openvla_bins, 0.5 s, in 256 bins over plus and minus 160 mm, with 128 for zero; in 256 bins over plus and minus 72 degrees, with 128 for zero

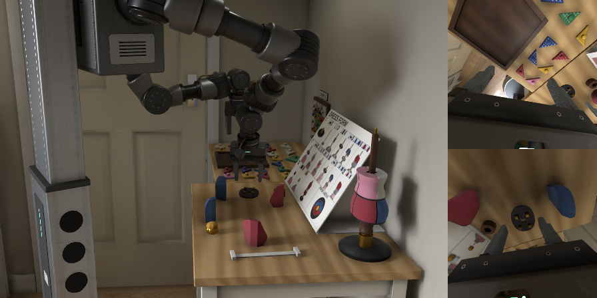R 79 90 1516, 2 87 49, -99 -4 12, 64. L 51 -55 1773, -1 96 26, 53 23 -81, 110. Base. Camera 556, 1 -96 -26

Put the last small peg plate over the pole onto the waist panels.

129 156 144 128 128 128 128 128 128 128 128 128 128 255 128 128 128
